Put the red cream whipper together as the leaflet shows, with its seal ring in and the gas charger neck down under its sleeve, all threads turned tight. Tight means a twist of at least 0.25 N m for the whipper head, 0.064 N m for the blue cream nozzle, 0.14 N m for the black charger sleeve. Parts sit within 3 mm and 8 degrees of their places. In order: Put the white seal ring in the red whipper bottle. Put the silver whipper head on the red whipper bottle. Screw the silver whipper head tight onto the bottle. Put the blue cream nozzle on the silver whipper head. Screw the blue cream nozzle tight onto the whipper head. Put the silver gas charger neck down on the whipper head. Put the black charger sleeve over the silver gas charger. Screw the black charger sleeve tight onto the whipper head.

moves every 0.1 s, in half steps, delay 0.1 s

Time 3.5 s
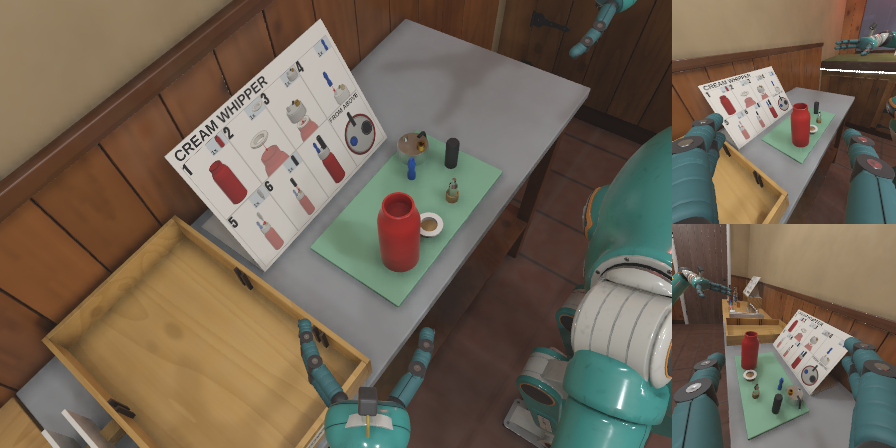C557 R565641433408512462460476589126t500425646i512574647m488574647e693649456 L483650304501522598599513496126t500575645i512426647m488426647e532695239

hold
R500494500e499506501 L500494500e493502507
R501478499501500501500e495512507 L501480499501500501500e482500519
R503460497e492508509 L501462499e477488526
R503448497501500501500e490494509 L501448499501500501500e476474524
R501444499e488486508 L501446499e476466521
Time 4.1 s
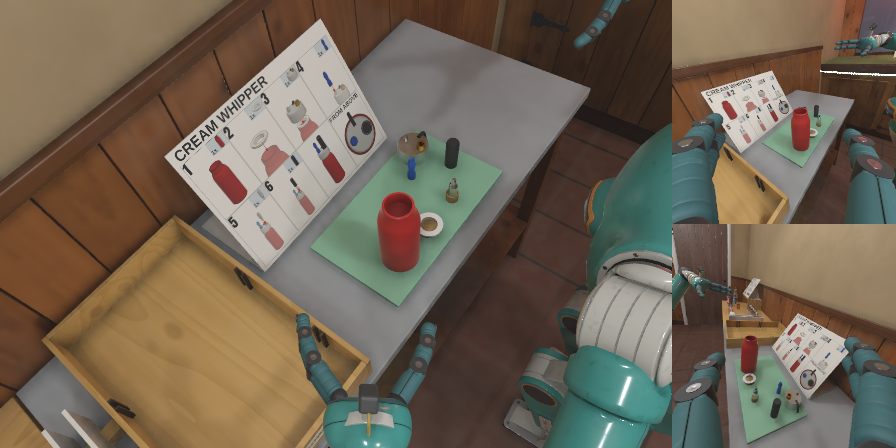C557 R566633432408511462461475588126t500425646i512574647m488574647e691649458 L484642304501520598599514496126t500575645i512426647m488426647e527692243

R501448499500500500500e490480506 L501450499e482464516
R501454499501500501500e494476503 L501456499500500500500e491464514
R501458499e496476501 L501458499e495464512
R500458500e493476501 L500458500e495462512
R499464501499500499500e492480500 L499464501e498464513
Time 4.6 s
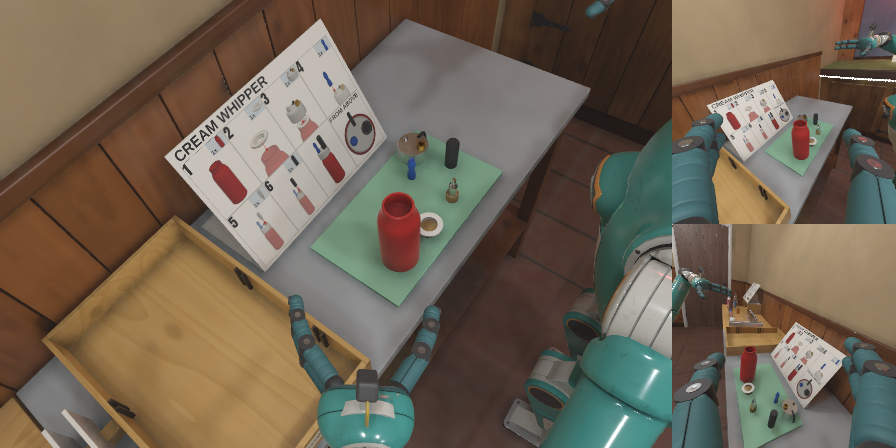C557 R566620432408510462461474588126t500425646i512574647m488574647e689644459 L484629304501520598599514496126t500575645i512426647m488426647e524682247

R497478503e490488498 L497476503499500499500e504470513
R494498505497500497500e487506498 L496494504497500497500e506482510
R496510504e489514499 L496506504
R497506503e496508501
Re499500501
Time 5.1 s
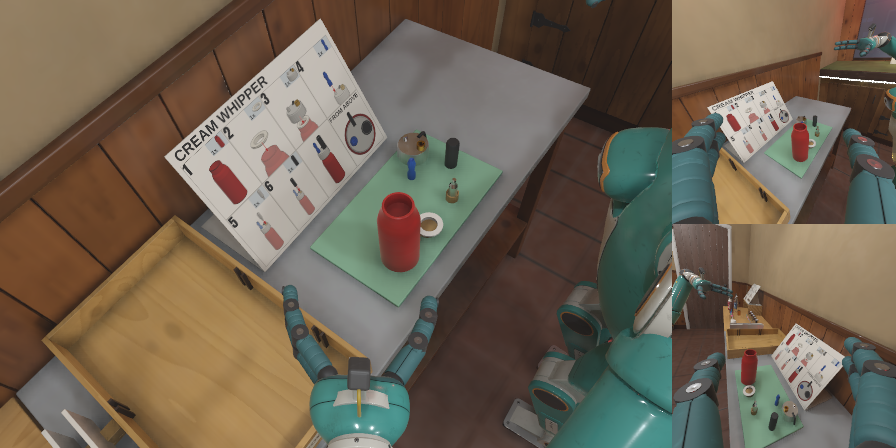C557 R565619433408511462460477589126t500425646i512574647m488574647e686645459 L483628305501522598599512496126t500575645i512426647m488426647e524678250

hold
R501498499501500499500
B499502500
B498507500
B496513500
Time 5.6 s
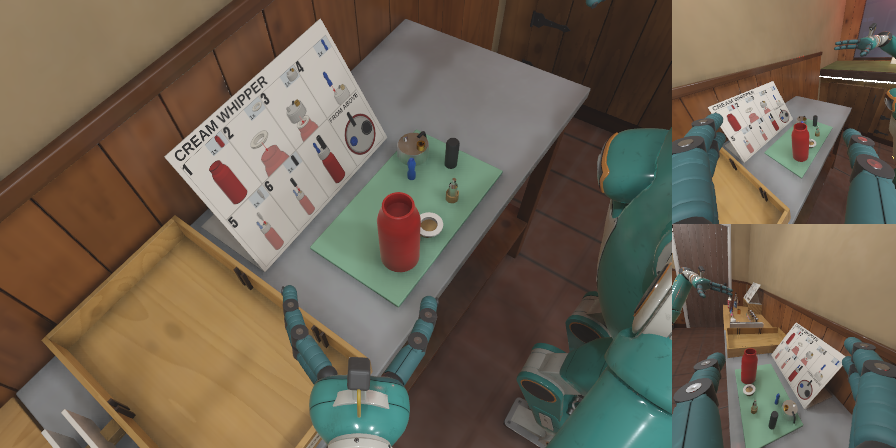C557 R565618432408512462460476589126t500425646i512574647m488574647e686644458 L483627304501522598599513496126t500575645i512426647m488426647e524678248

B494520500
B492525500
B491529500
B490532500
B489535500
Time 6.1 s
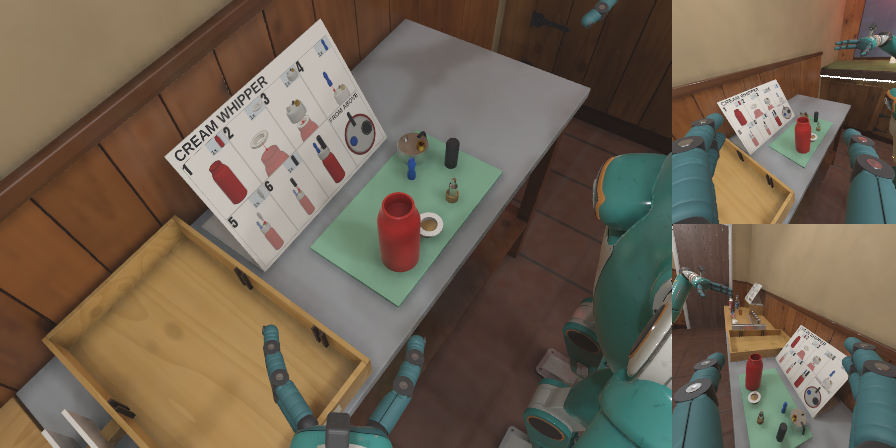C557 R560618419408512462460476589126t500425646i512574647m488574647e680644445 L477627290501522598599513496126t500575645i512426647m488426647e518678235

B489535500
B489535500
L500500500 B489533500
B490530500
B492526500
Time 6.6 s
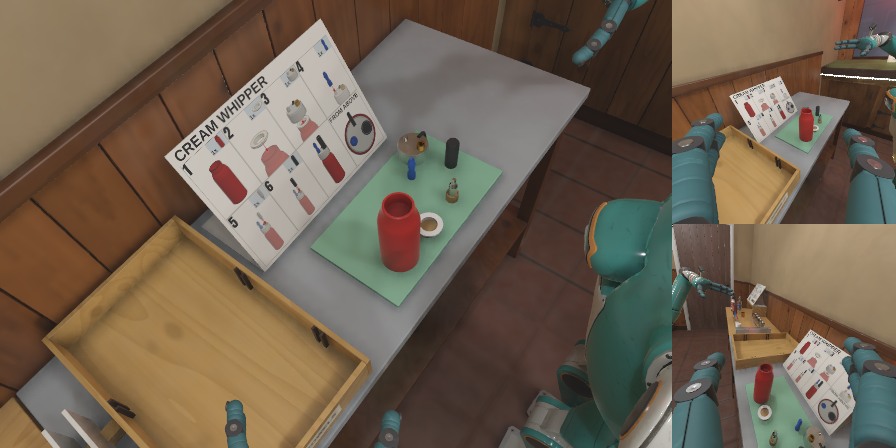C557 R552618400408512462460476589126t500425646i512574647m488574647e673644427 L470627272501521598599513496126t500575645i512426647m488426647e511678217

B493521500
B495516500
B497510500
hold
hold
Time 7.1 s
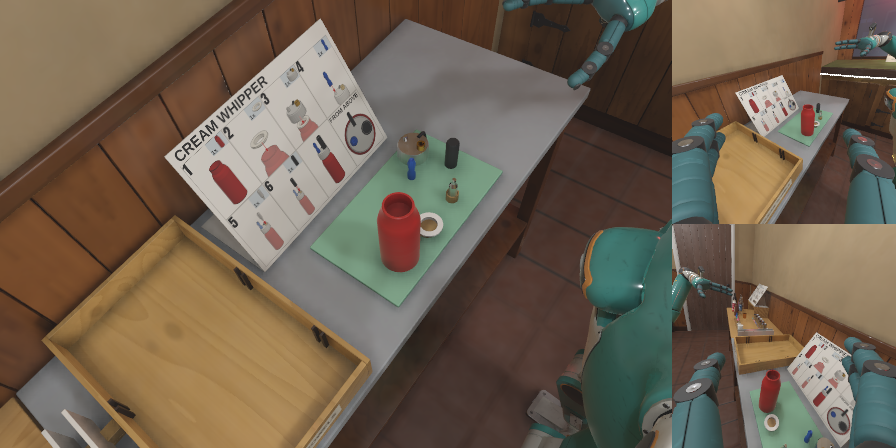C557 R549618393408512462460476589126t500425646i512574647m488574647e670644419 L467627265501521598599513496126t500575645i512426647m488426647e508678210

R500504503t500501500i500499500m500499500 L503500506t500499500i500501500m500501500 B500500500
R494514500t500509500i500491500m500491500 L501508516t500491500i500509500m500509500
R486528494t500512500i500488500m500488500 L499520525t500488500i500512500m500512500
R478548493500500497500t500511500i500489500m500489500 L500532548t500490500i500508500m500508500
R472566493502500496500t500508499i500492499m500492499 L500542569t500494501i500504501m500504501
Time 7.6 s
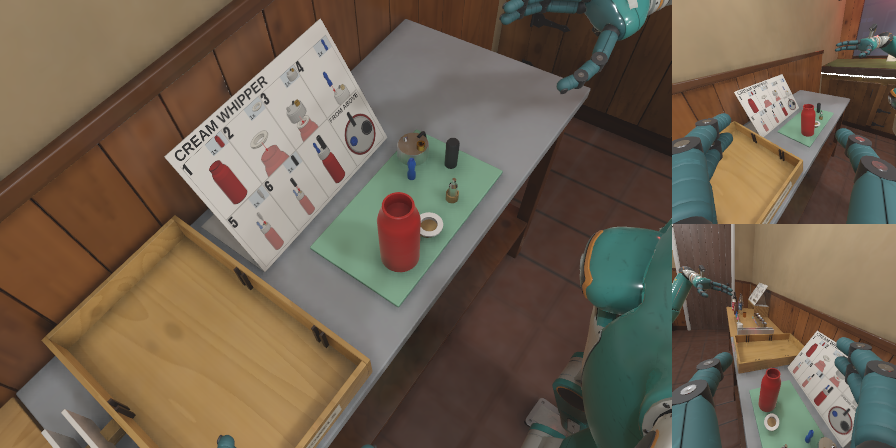C557 R546624393408513462460476589108t500437646i512562647m488562647e669645420 L467631271501521598599513496110t500564646i512437647m488437647e509681213

R466582492503500489500t500505500i500496500m500496500 L502550584499500499500t500502500i500502500m500502500
R461590489507500481500t500499500i500501500m500501500 L503554588497498497500t500501500
R458592489509500474500t500503502i500494501m500494501 L502558589497498497500t500499499i500502499m500502499
R458592489509500471500t500499500i500498500m500498500 L503558591497498497500t500490501i500507501m500507501
R459592491510500469500t500506500i500496500m500496500 L506558591496498496500t500498500i500500499m500500499
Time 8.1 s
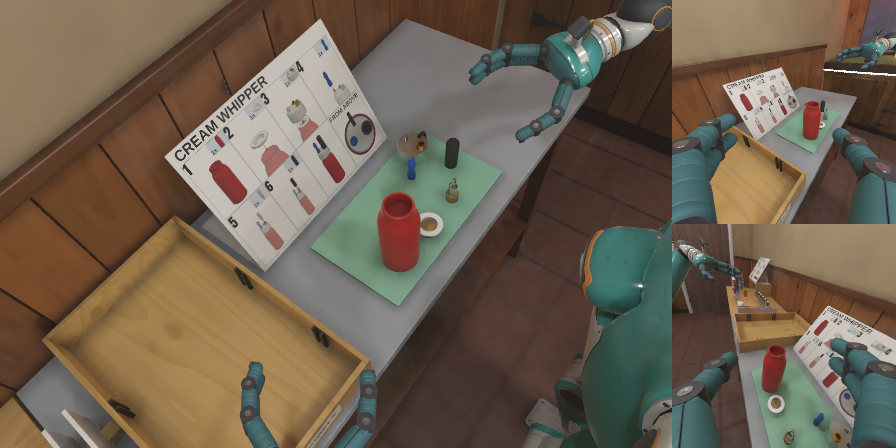C557 R536648390412531463456479587097t500441647i512556647m488556647e660639426 L468646295501524597599510497103t500561646i512441647m488441647e513691223

R459594491512500465500t500517500i500489501m500489501 L512560589495496494500t500493501i500506501m500506501
R459594491512500465500t500503500i500498500m500498500 L519562585495496494500t500503499i500497499m500497499
R458592489512502465500t500495499i500504499m500504499 L528562582496496496500
R458592489512502468500 L535564578496496496500e540534539
R459590491512502471500t500495499 L541564573493496495500i500498500m500498500e545532538
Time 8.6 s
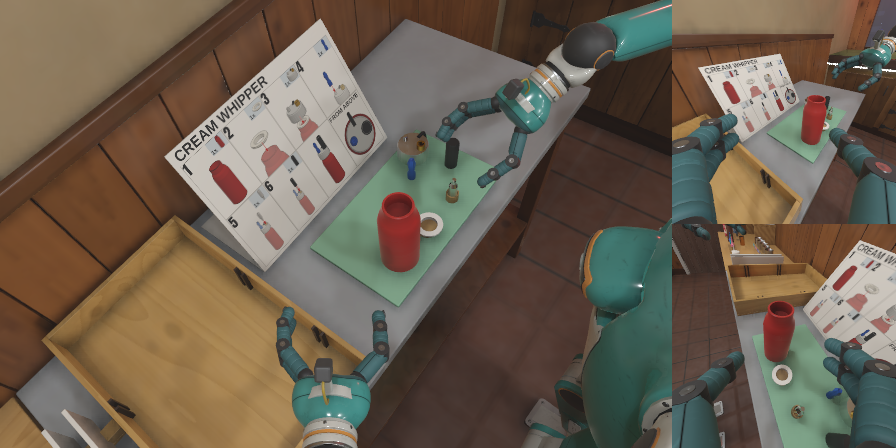C557 R525674388426559468451485586094t500443646i512555647m488555647e639648430 L474663318499528596600506499103t500561646i512440646m488440646e521700233

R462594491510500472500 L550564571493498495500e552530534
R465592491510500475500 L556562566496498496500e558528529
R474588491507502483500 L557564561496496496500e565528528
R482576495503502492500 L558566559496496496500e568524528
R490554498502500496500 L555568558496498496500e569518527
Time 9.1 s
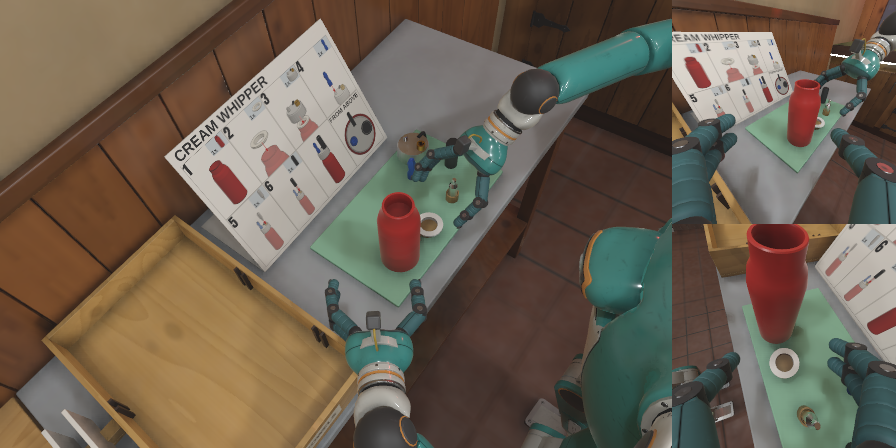C557 R517699386438574473449489585097t500442646i512557646m488557646e623658428 L489681336498533595600502502105t500561646i512439647m488439647e537707241

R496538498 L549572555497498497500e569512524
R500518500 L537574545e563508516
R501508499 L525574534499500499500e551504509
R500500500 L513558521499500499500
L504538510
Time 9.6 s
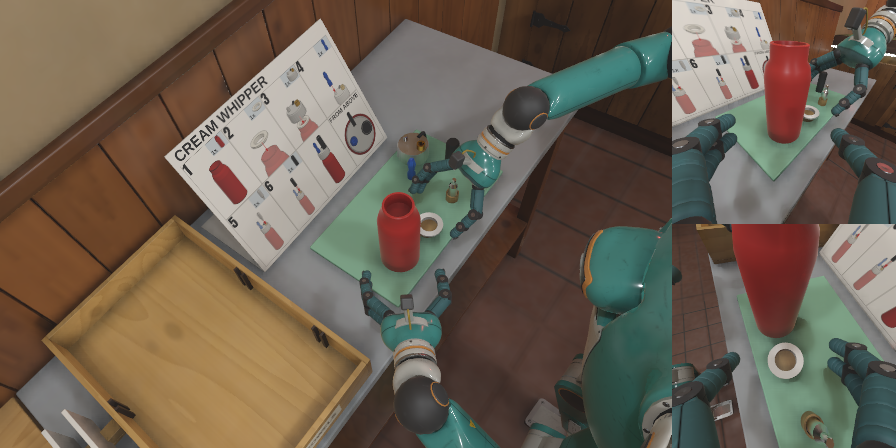C557 R517704386439574473448489585097t500442646i512557646m488557646e623661426 L498700347498534594600500502105t500561646i512439647m488439647e552709245

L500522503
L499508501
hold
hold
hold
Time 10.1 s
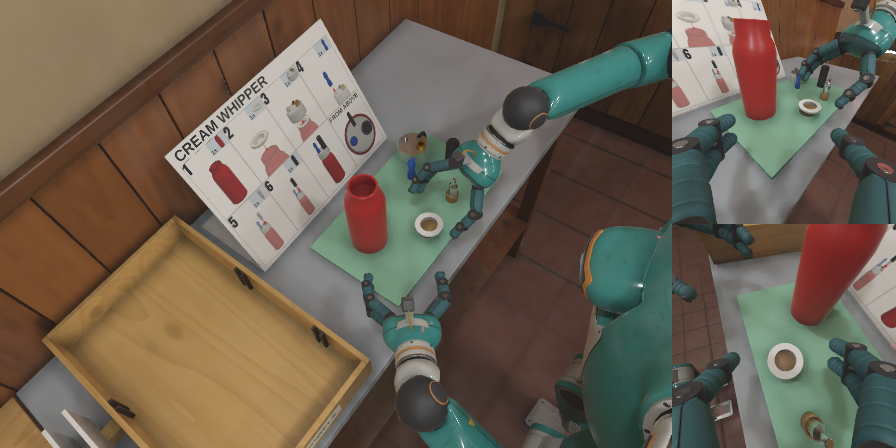C557 R517704386439574473448489585097t500442646i512557646m488557646e623661426 L498703347498534594600500502105t500561646i512439647m488439647e552709245

hold
R497512500t500509500i500492500m500492500
R493524498t500513500i500487500m500487500
R489538497501500499500i500487500m500487500
R487544498i500488500m500488500
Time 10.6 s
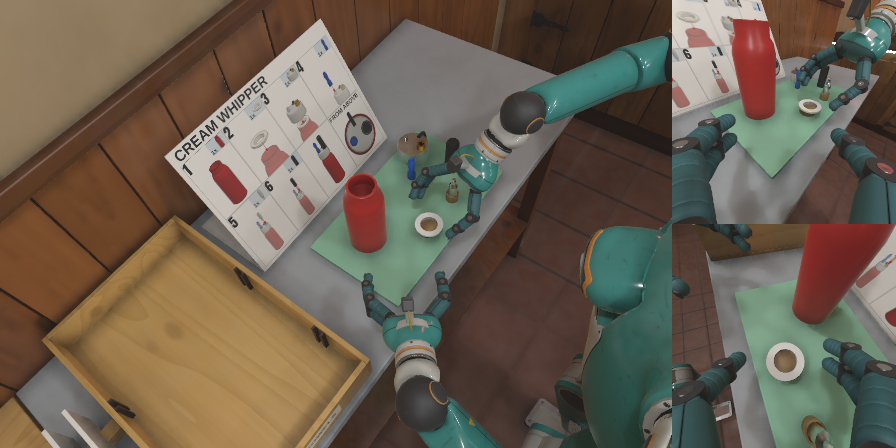C557 R515709386439575473448489585076t500453646i512546646m488546646e621663425 L498703347498534594600500502105t500561646i512439647m488439647e552709245

R489540499t500503500i500488500m500488500
R492528500t500504500i500488500m500488500
R496514498t500506500i500495500m500495500
Rt500509500i500495500m500495500
R500500500t500501500i500498500m500498500
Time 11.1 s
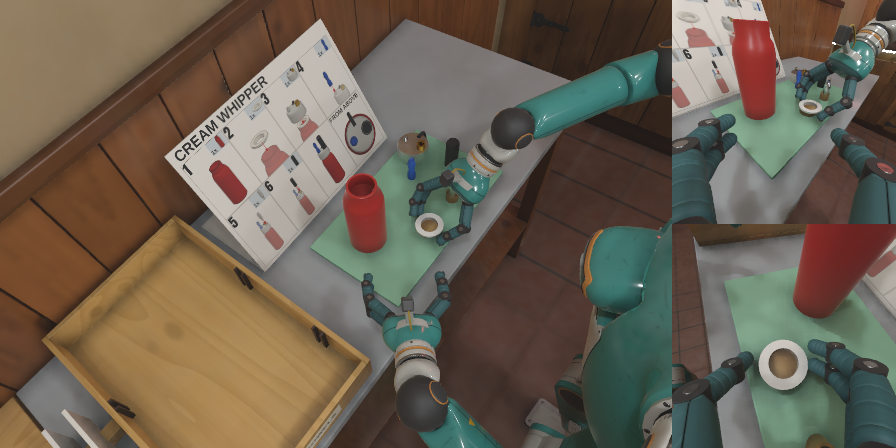C557 R513715385440575473448489585056t500460646i512534646m488534646e620667423 L498703347498534594600500502105t500561646i512439647m488439647e552709245

Rt500503500i500495500m500495500
Rt500505500i500499500m500499500
Rt500505500
Rt500501500i500499500m500499500
Rt500502499i500496499m500494499
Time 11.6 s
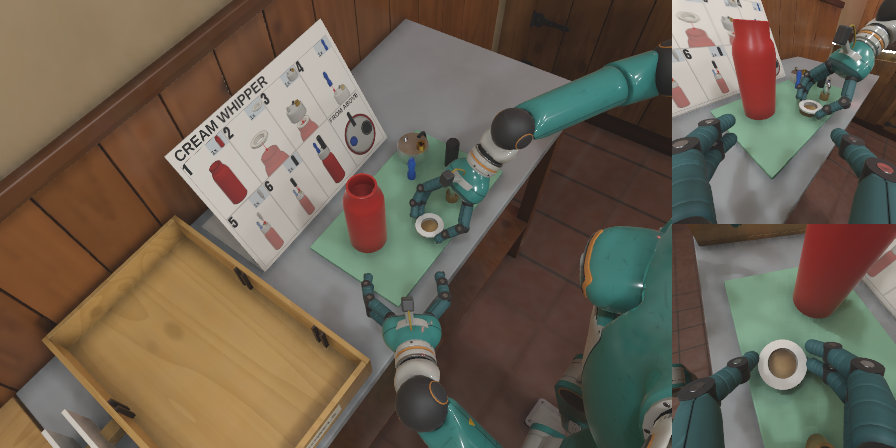C557 R513715385440575473448489585050t500464646i512531647m488532647e620667423 L498703347498534594600500502105t500561646i512439647m488439647e552709245

hold
Rt500504499m500494499
R500496500i500498500
R500484500
R499466501500502500500
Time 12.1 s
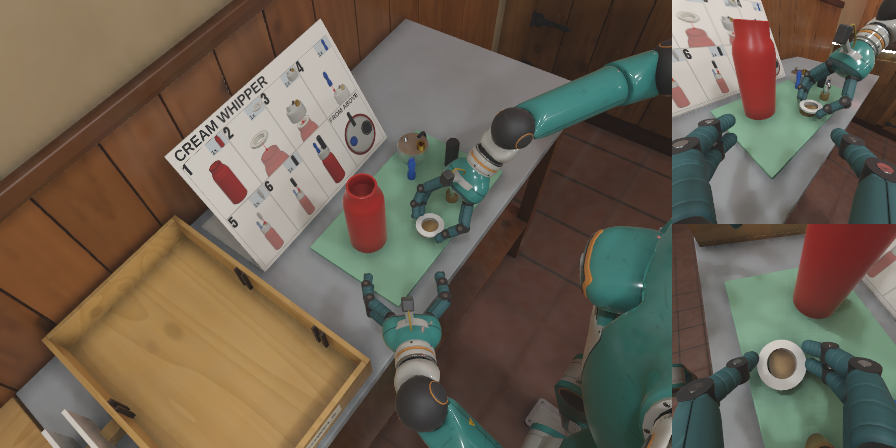C557 R514714385440575473448489585047t500464645i512527646m488530646e620666423 L498703347498534594600500502105t500561646i512439647m488439647e552709245

R494440503500504500500i500499500
R489420502500508500500
R480406502500512500500
R472400501500514500500 L499500501
R464396502500516500500 L493500507500498500500
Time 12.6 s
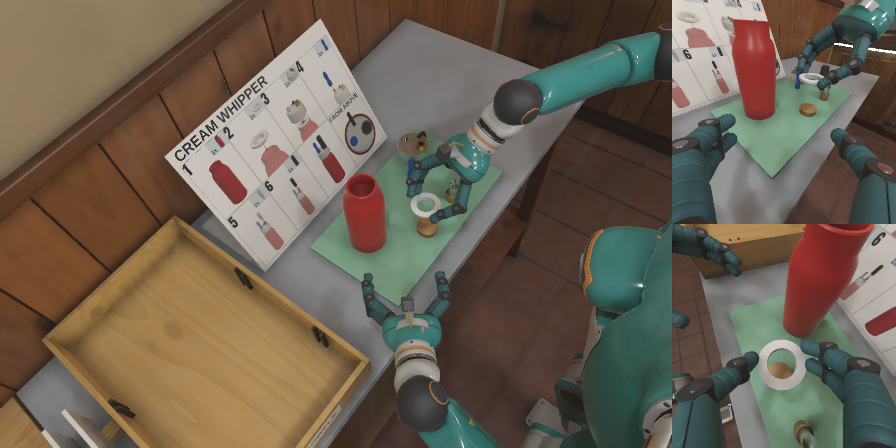C557 R509692386437575479456488589047t500464645i512526646m488530646e614658427 L498703347498534594600500502105t500561646i512439647m488439647e552709245

R460402503500516500500e444452507 L485500516500496500500
R460410503500514500500 L476500530500492500500
R462422502500510500500 L467502538500486500500
R466448498500506500500 L465502542500484500500e497504551
R472476498 L467500538500486500500e496502549
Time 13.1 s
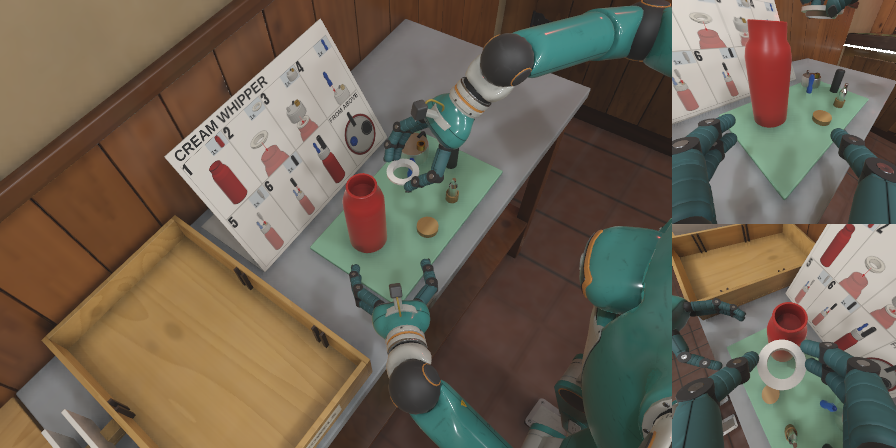C557 R499670387435575486466489593047t500464645i512526646m488530646e601648427 L491703355489534593599500511105t500561646i512439647m488439647e550710254

R485494498 L473500530500490500500e494500538
R494496500 L483500520500494500500
R500500500 L492500509
L497500503
hold
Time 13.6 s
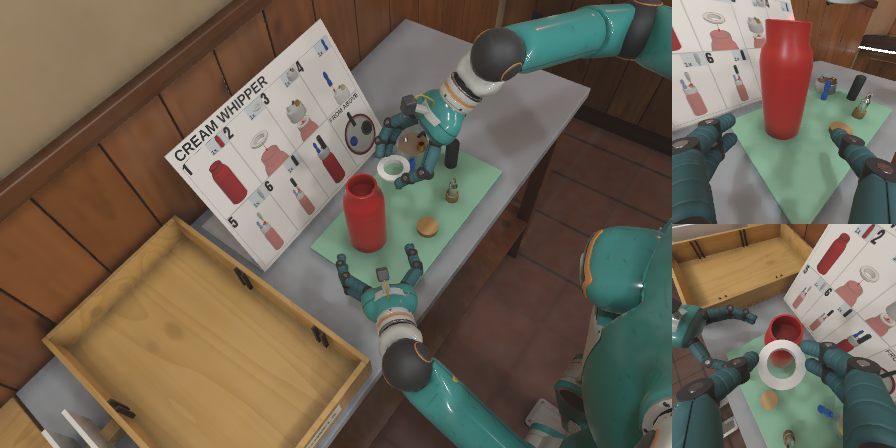C557 R497669386435575486466488593047t500464645i512526646m488530646e599647426 L487703360485534593599500516105t500561646i512439647m488439647e549710259

hold
R485502498 L499504511
R465504494 L496506525
R445504490 L494510538
R438506488 L492512545
R451516490 L490512549
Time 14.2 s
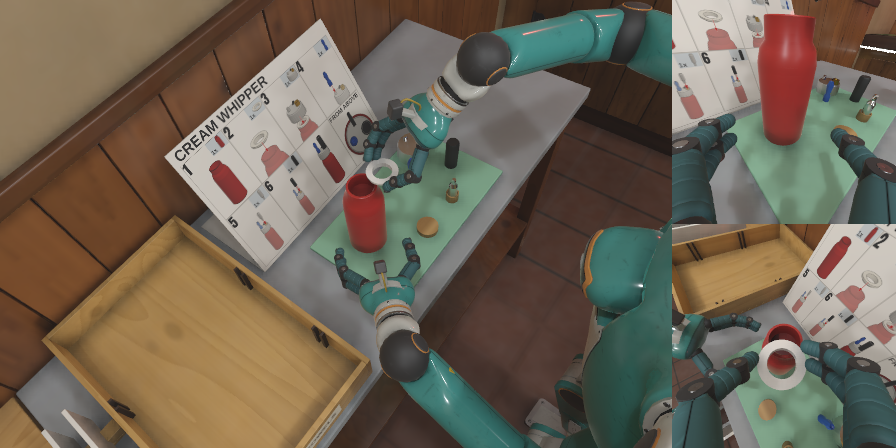C557 R488670385435575486466489593047t500464645i512526646m488530646e590648423 L486705366485534593599500516105t500561646i512439647m488439647e547709264

R469524495 L491514551
R486524499 L493512549e491494541
R497522500 L493512546
R501514499 L494510538
L496508528
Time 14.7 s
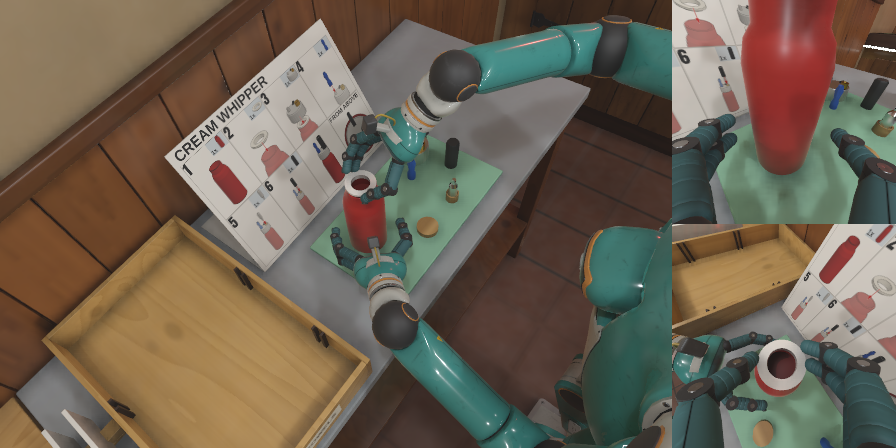C557 R483676384435575486466489593047t500464645i512526646m488530646e587650420 L484708379485534593599500516105t500561646i512439647m488439647e543708273

hold
hold
L500500500
hold
Rt500503500m500496499 Lt500495500i500504500m500504500
R500500500503496500500t500501500m500499500 Lt500494500i500505500m500505500
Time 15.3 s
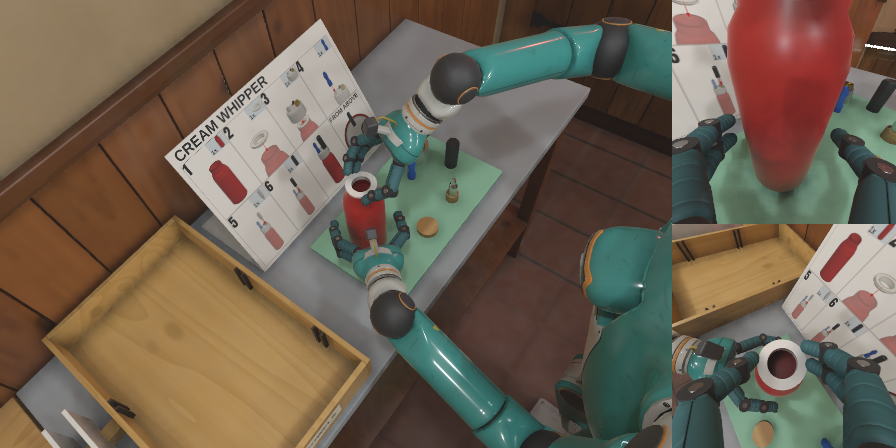C557 R483676384435575486466488593047t500464645i512526646m488531646e587650420 L483709382485534593599500516103t500560646i512440647m488440647e543708275

R500500500506494500500t500499500i500501500m500501500 Li500505500m500505500
R499500501504496502500t500497500i500502500m500502500 Li500505500m500505500
R499498501t500496500i500504500m500503500 Li500505500m500505500
R501484504t500495500i500505500m500504500 Lt500499500i500505500m500505500
R505470509501498499500t500489500i500517500m500513500 Lt500498500i500505500m500505500
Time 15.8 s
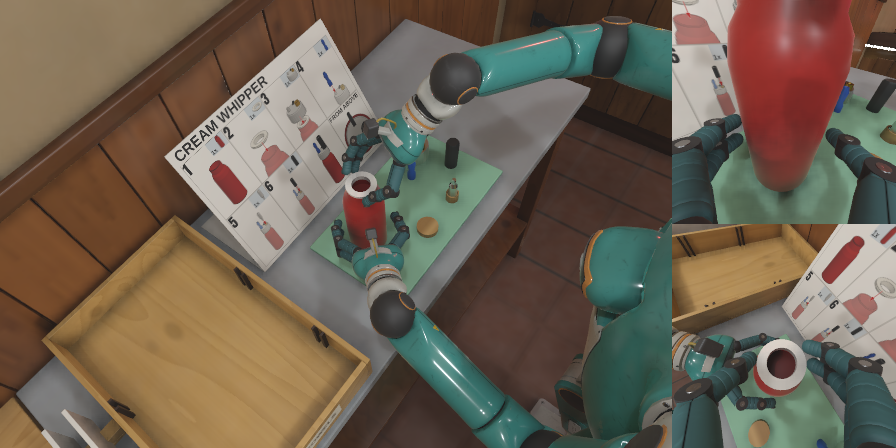C557 R483675384435575486464486592054t500460645i512529646m488534646e587649421 L483709382485534593599500516090t500555646i512448647m488448647e543708275

R518480535509490495500t500482500i500524501m500520500 Lt500497500i500505500m500505500
R532504563519480491500t500486500i500522501m500518500 Lt500496500i500505500m500505500
R539526580531464483500 Lt500496500i500505500m500505500
R542540586542448476500t500498500 Lt500496500i500505500m500505500
R539544586547434472500 Lt500496500i500505500m500505500
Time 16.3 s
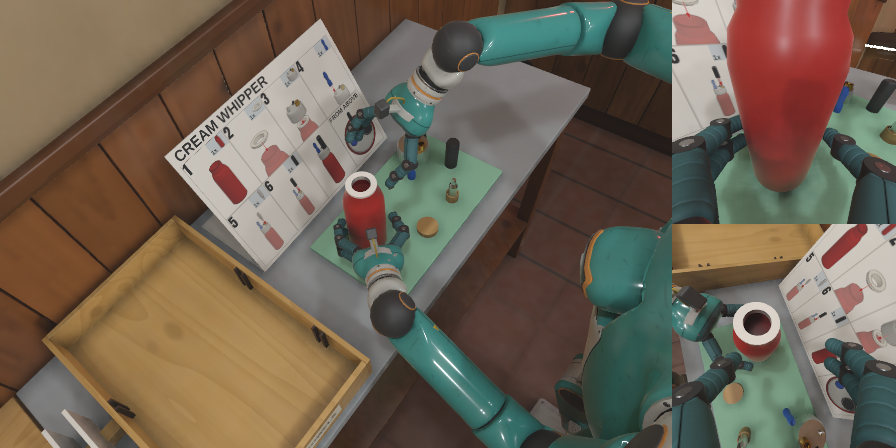C557 R492677401449585488439473575093t500444645i512554647m488554647e592642425 L483709382485534593599500516079t500550646i512455647m488454647e543708275

R539546583546426467500 Lt500496500i500505500m500499500
R538546581542422466500 Lt500496500i500499500m500499500
R538548581536418465500 Lt500496500i500499500
R538552581528420465500 Lt500496500
R538556579522428464500
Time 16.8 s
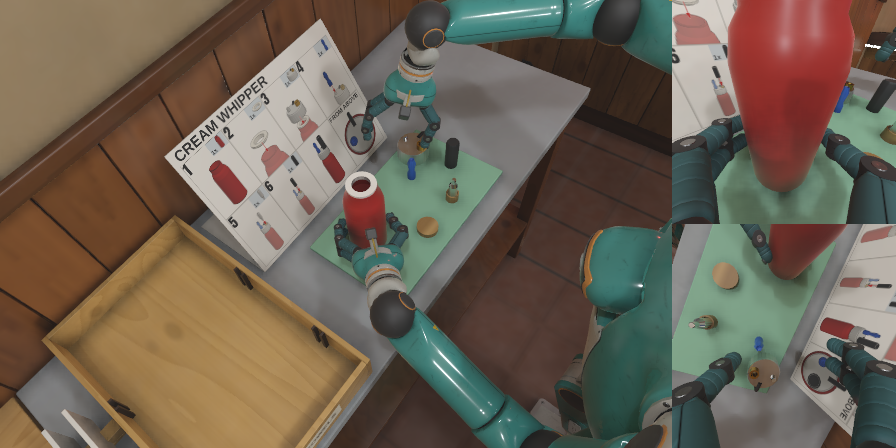C557 R503690423484599495401485505093t500444646i512555647m488554647e587637423 L483709382485534593599500516074t500545646i512455647m488454647e543708275

R533556570514444474500 Lt500490500i500509500m500509500
R527556557508462482500 Lt500479497i500518499m500518499
R517548534505482490500 Lt500469493i500525496m500525496
R508538512
R501520501 Lt500468492i500526495m500526496
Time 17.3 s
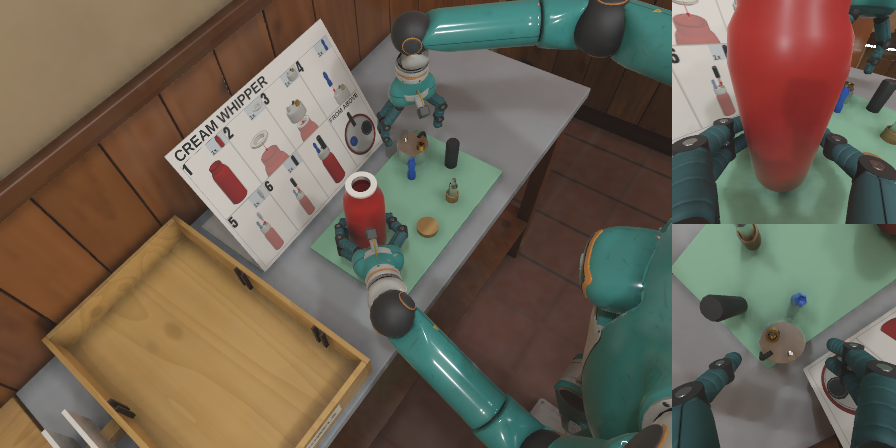C557 R510703435500600500403500475093t500444646i512555647m488554647e583640420 L483709382485534593599500516069t500543646i512457647m488456646e543708275

hold
hold
hold
hold
R500512500t500508500i500497500m500496500e500498500
R501524499i500496500m500495500
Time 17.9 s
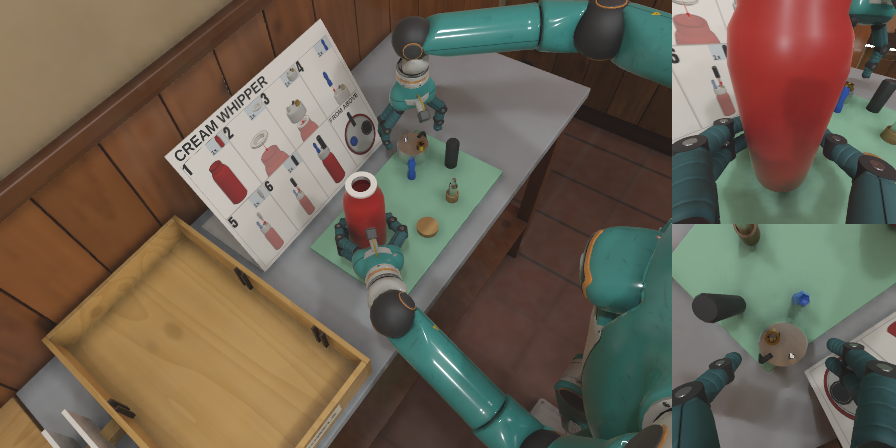C557 R510705435500600500403500475091t500445646i512554647m488554647e583640420 L483709382485534593599500516069t500543645i512457647m488456647e543708275

R503536500m500495500
R503542500t500501500i500496500m500495500
R503538500i500496500m500495500
R501526499t500501500i500496500m500495500
R501514499t500502500i500496500m500495500
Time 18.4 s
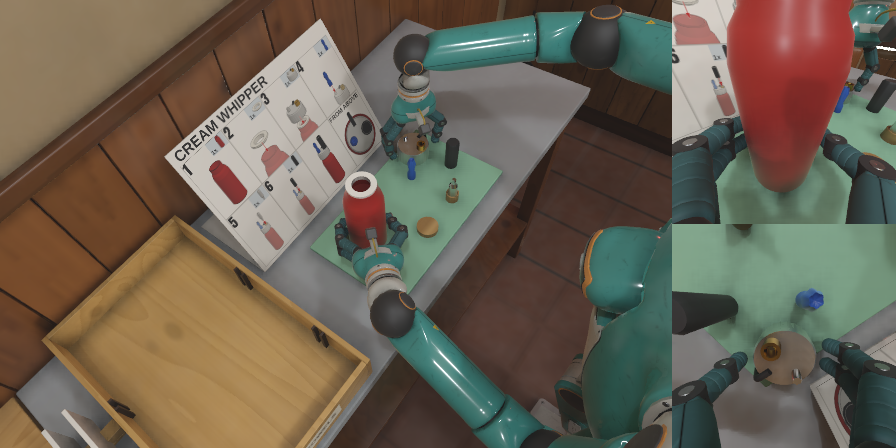C557 R510714435500600500403500475079t500451646i512548647m488546647e582644419 L483709382485534593599500516069t500543645i512457647m488456647e543708275

Rt500503500i500496500m500495500
Rt500503500i500496500m500495500
Rt500503500i500496500m500495500
Rt500503500i500495500m500495500
Rt500503500m500495500
Rt500504500i500495500m500501500
R500500500t500505500i500495500m500501500
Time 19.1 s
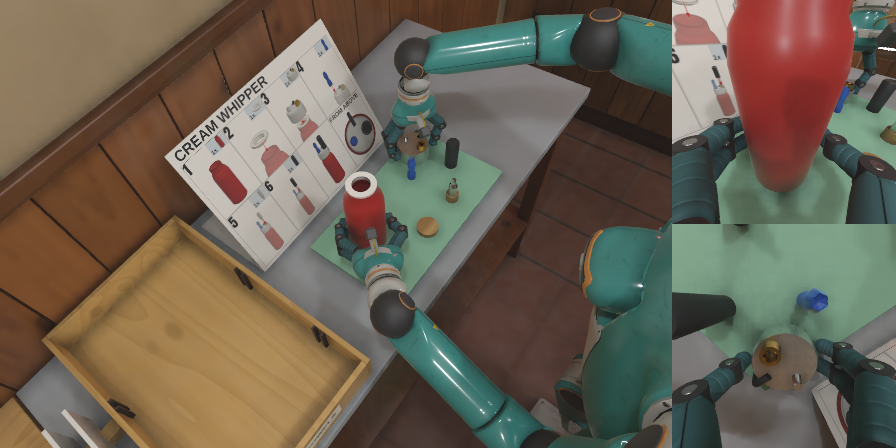C557 R511715435500600500403500475066t500456646i512541647m488539647e583645419 L483709382485534593599500516069t500543645i512457647m488456647e543708275

Rt500505500i500495500
Rt500501500i500499500m500499500
R500498500t500504499i500496499m500496499
R500484500t500509499i500493499m500492499
R499466499499498501500t500514498i500489498m500489499
R496440496
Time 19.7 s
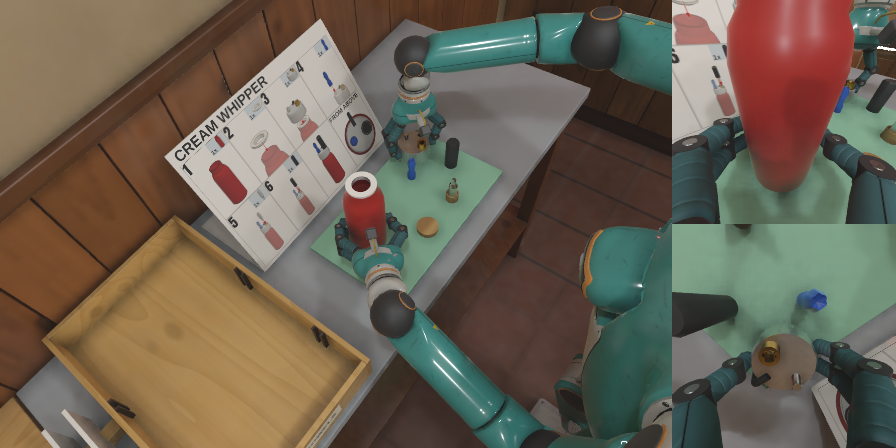C557 R511712435500600500403500475062t500459645i512538647m488538646e583643420 L483709382485534593599500516069t500543645i512457647m488456647e543708275

R492420491500496500500t500515498i500488498m500489499
R484404482501492499500
R479402470500488500500
R472402463500484500500e476446492
R468408459500482500500
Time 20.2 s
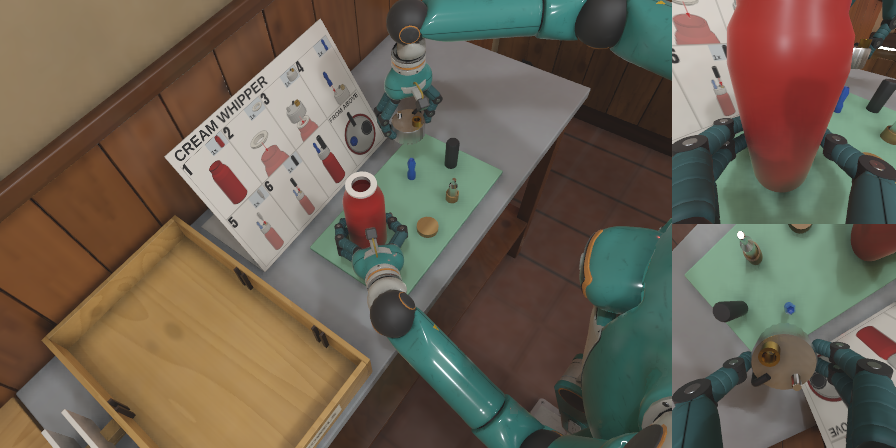C557 R506688429499600500406499467061t500460645i512538646m488538646e580632420 L483709382485534593599500516069t500543645i512457647m488456647e543708275

R463414450500480500500
R458422441499480499500
R450434432499480499500
R445450426500482500500
R439464420500484500500
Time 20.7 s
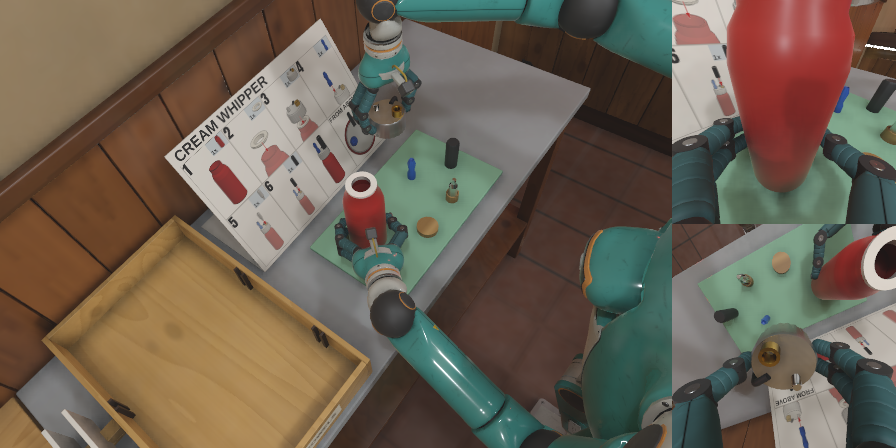C557 R493669413500600499413499450061t500460645i512538646m488538646e567621410 L483709382485534593599500516069t500543645i512457647m488456647e543708275

R439474420501486499500
R443484425500488500500
R450488432501492501500
R465496451
R476500467
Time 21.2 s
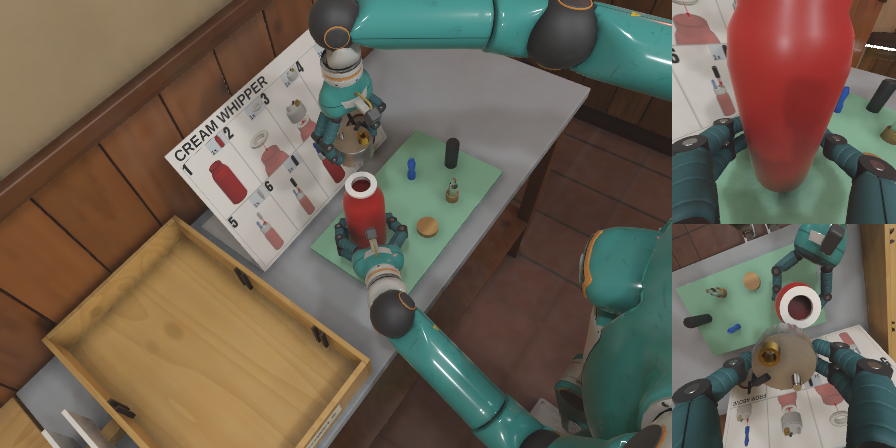C557 R479664394500600500418500442061t500460645i512538646m488538646e553617390 L483709382485534593599500516069t500543645i512457647m488456647e543708275

R488502487
hold
hold
hold
R505502493500486500500
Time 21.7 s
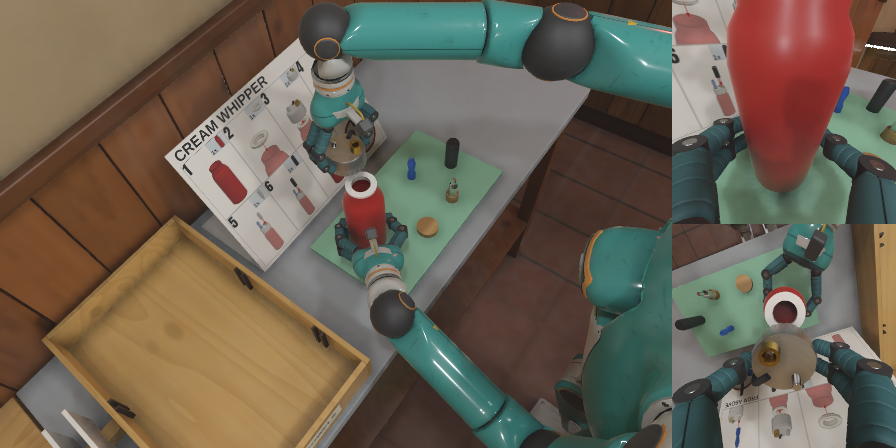C557 R478665393500600500418500442061t500460645i512538646m488538646e552617387 L483709382485534593599500516069t500543645i512457647m488456647e543708275

R509504486500470500500
R512506481499448501500e513502526
R513506478499430501500
R517506477500418500500
R516510475501416501500
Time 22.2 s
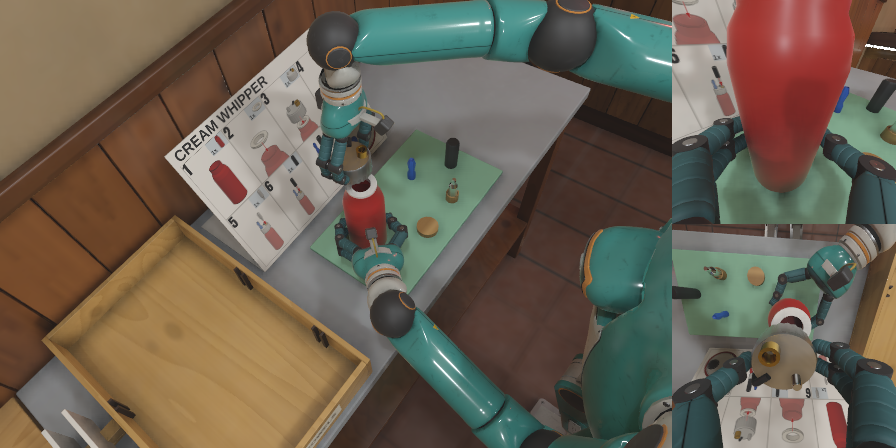C557 R481667388499600500458499409061t500460645i512538646m488538646e555619393 L483709382485534593599500516069t500543645i512457647m488456647e543708275

R514510477500426503500
R512514481499444501500
R506518489500468500500
R502522496
R501524499
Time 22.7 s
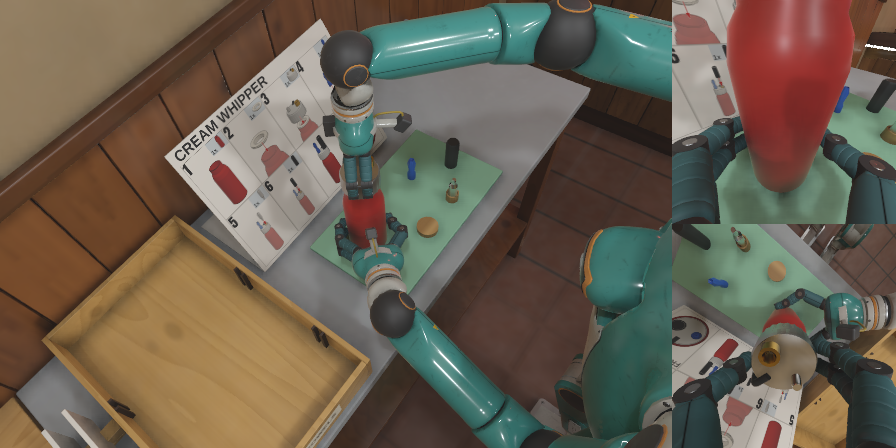C557 R483671384498600500500500400061t500460645i512538646m488538646e557623397 L483709382485534593599500516069t500543645i512457647m488456647e543708275

R501520499
R500510500
hold
R500504500
hold
R500504500499504499500
R500504500499526499500e501496501
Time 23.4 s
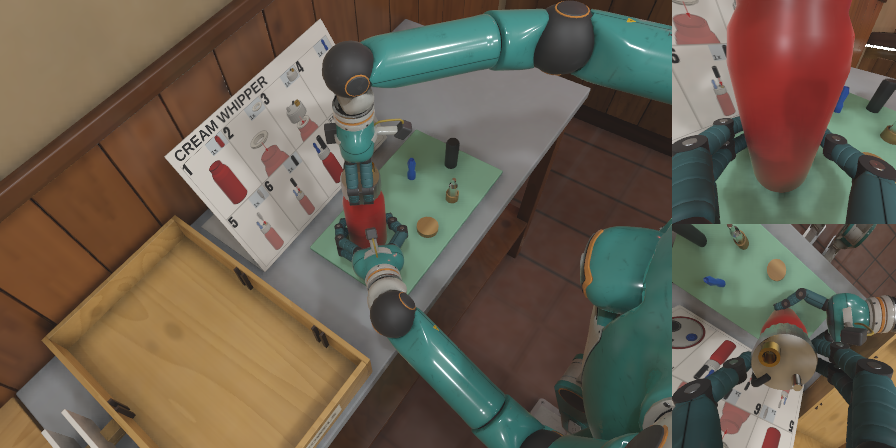C557 R483673384498600500499500400061t500460645i512538646m488538646e557624397 L483709382485534593599500516069t500543645i512457647m488456647e543708275

R500504500500552500500
R500504500500580500500
R500504500499600499500
R500504500499610499500
R500504500500610497500e497500494
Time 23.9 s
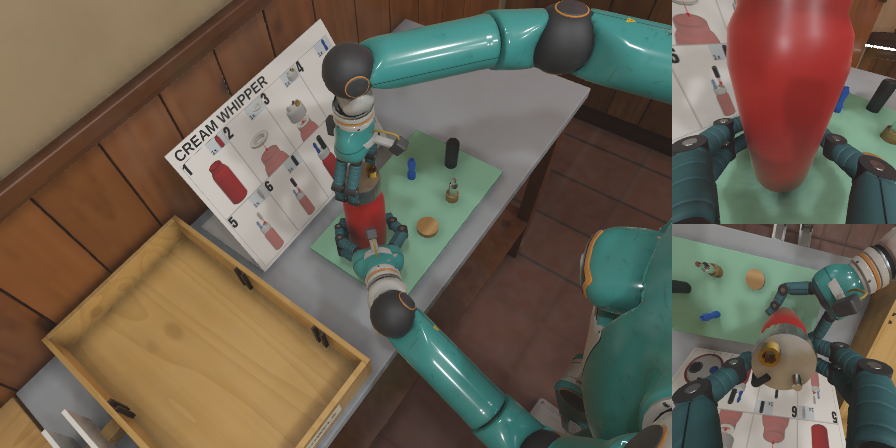C557 R483673384499600501440500420061t500460645i512538646m488538646e557624397 L483709382485534593599500516069t500543645i512457647m488456646e543708275

R499504501500610497500
R499504501500612500500
R499504501500612500500
R499504501501610499500
R499504501501610499500e497498494
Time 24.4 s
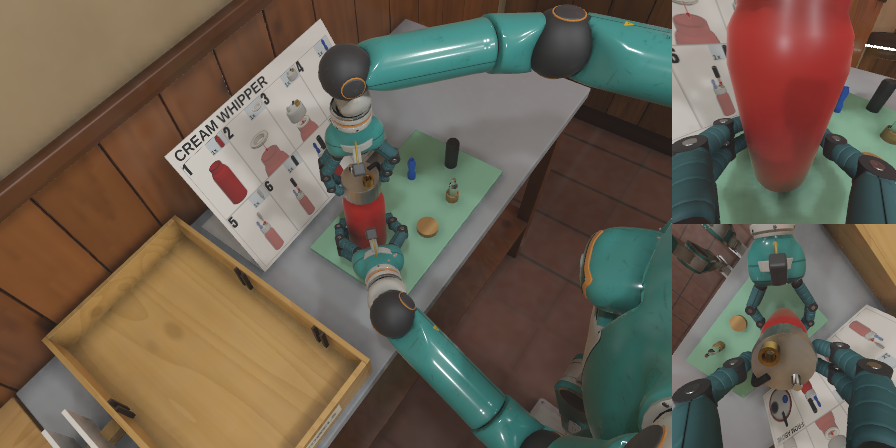C557 R483673384501600501400500509061t500460645i512538646m488538646e555624395 L483709382485534593599500516069t500543645i512457647m488456646e543708275

R500504503500610500500
R500504503499612499500
R500504503500612497500
R500504503501612499500
R501504501501610499500e501502501
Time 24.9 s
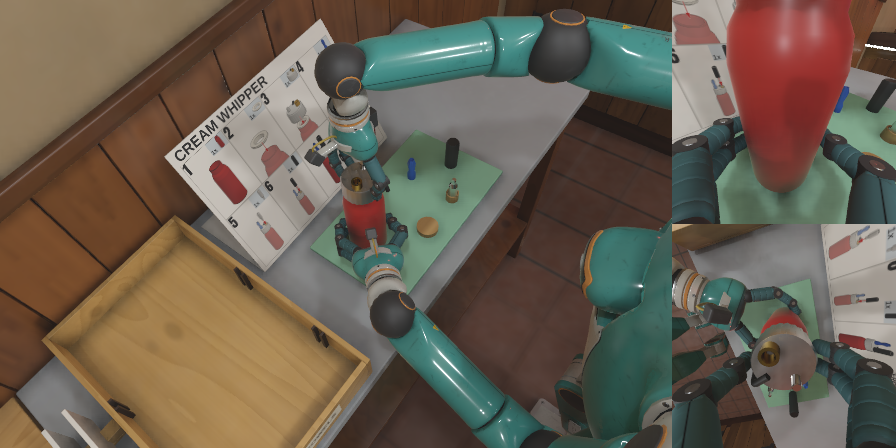C557 R483674384502600500455501589061t500460645i512538646m488538646e555625394 L483709382485534593599500516069t500543645i512457647m488456647e543708275

R501504501500610500500
R500504503499610499500t500516498i500488499m500489499
R500504503499610499500
R501504501500608497500e503502503
R501504501501596499500
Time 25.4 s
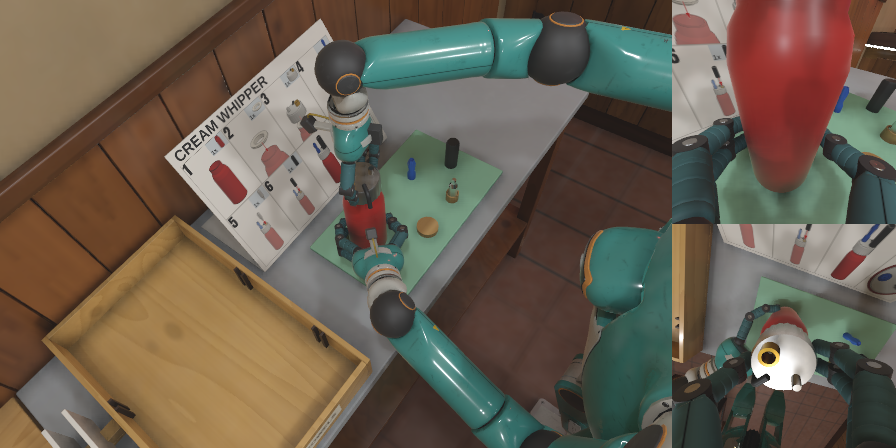C557 R483674384502600498551501586061t500460645i512538646m488538646e555626394 L483709382485534593599500516069t500543645i512457647m488456646e543708275

R501504501501576499500
R501504501500544500500
hold
hold
hold
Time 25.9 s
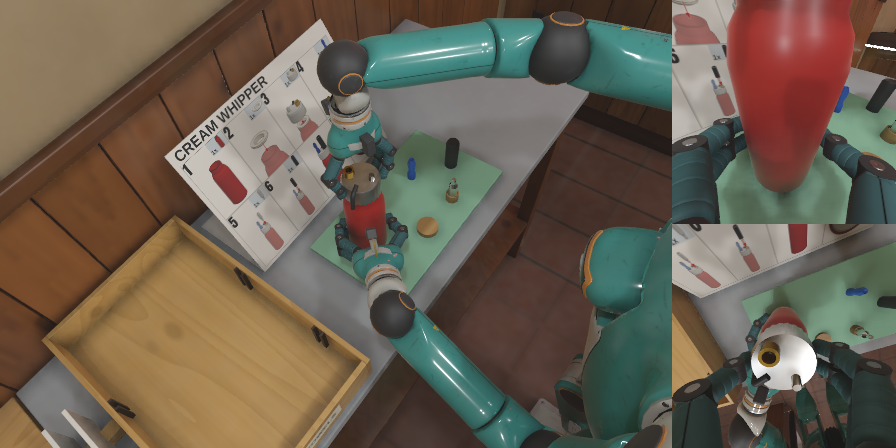C557 R483674384501600498583500555061t500460645i512538647m488538646e556626395 L483709382485534593599500516069t500543645i512457647m488456646e543708275

R500504503500506500500t500508499i500494499m500494499
R500504503500510500500t500501500i500499500m500499500
Rt500498500i500502500m500502500
R500502500t500497500i500503500m500503500
R500490500501490501500t500497500i500504500m500504500
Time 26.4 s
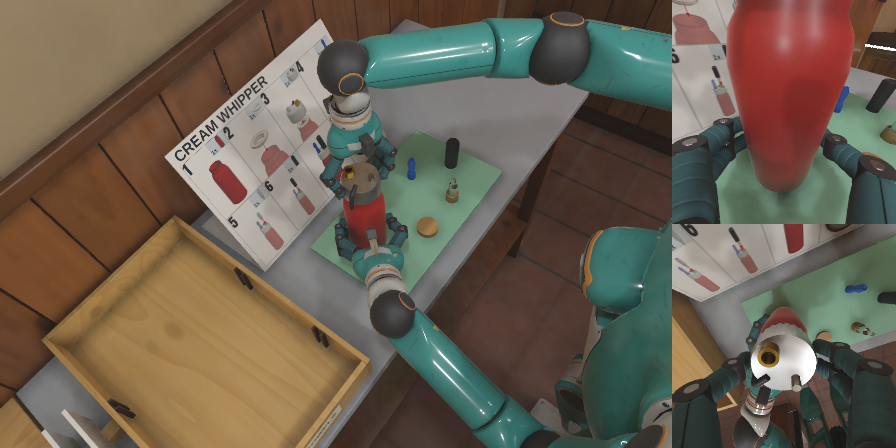C557 R483674384501600498586500552064t500457645i512539646m488539646e556627395 L483709382485534593599500516069t500543645i512457647m488456646e543708275

R499474499504480502500t500493500i500508500m500508500
R499464499t500493500i500509500m500509500
R500466500500492500500
R500474500500476500500
R500482500500452500500
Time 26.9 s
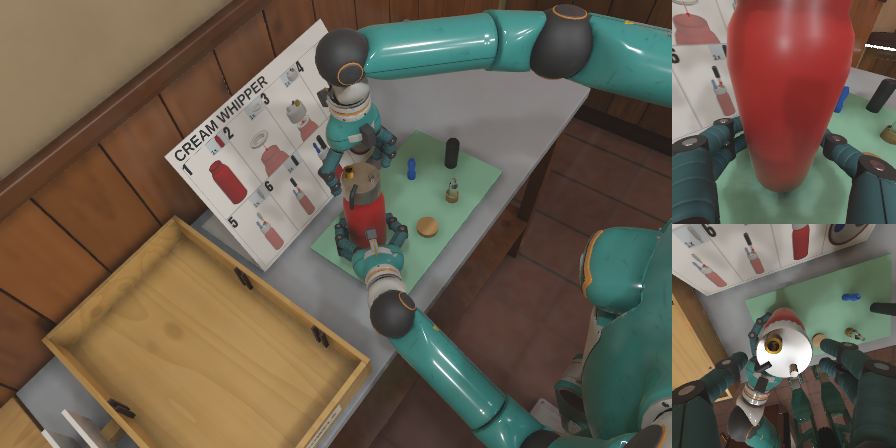C557 R483667384500600499579500562081t500450646i512549647m488549646e555622395 L483709382485534593599500516069t500543645i512457647m488456646e543708275

R501492499500430500500
R500498500500414500500
R500502500500404500500e501492501
R500502500499396501500
R501500501499392501500
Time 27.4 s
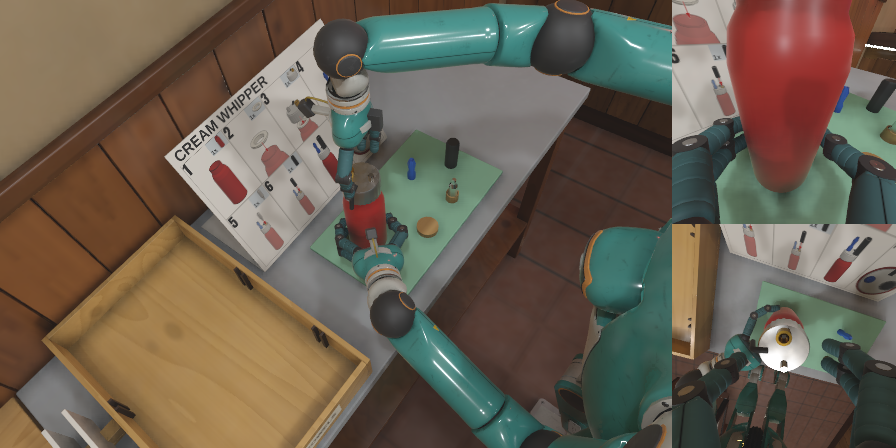C557 R483665384500600500516500599082t500449646i512549647m488549646e555620395 L483709382485534593599500516069t500543645i512457647m488456646e543708275

R500500500500392500500
R500500500500392500500
R501500499499392501500
R503502500499392501500e503494503
R500502500500392500500
